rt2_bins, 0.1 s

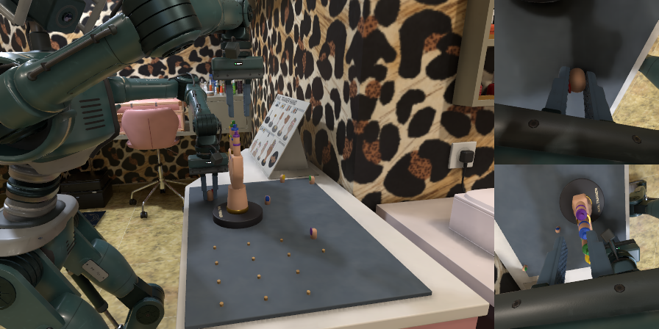R 452 -59 289, 0 0 -100, -100 -1 0, 25. L 376 89 28, 0 0 -100, -100 -3 0, 18. Base. Camera 355 -815 386, 14 95 -29, 99 -16 -3

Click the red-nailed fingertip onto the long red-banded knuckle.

0 138 120 120 128 128 129 190 129 127 139 128 128 143 255 128 128 128
